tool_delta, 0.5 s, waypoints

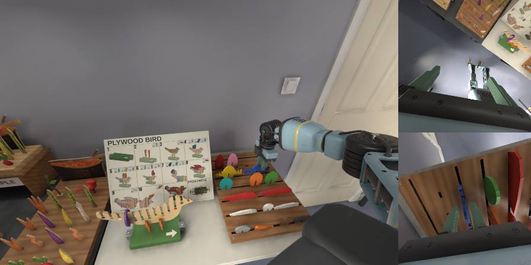R 300 546 564, 0 100 0, 15 0 -99, 28. L -401 140 12, 0 100 0, 88 0 48, 110. Base. Head -28 32. Camera 600, 0 53 85, 100 0 0

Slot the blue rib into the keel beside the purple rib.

R501500505500500500500 L500500500 B500500500
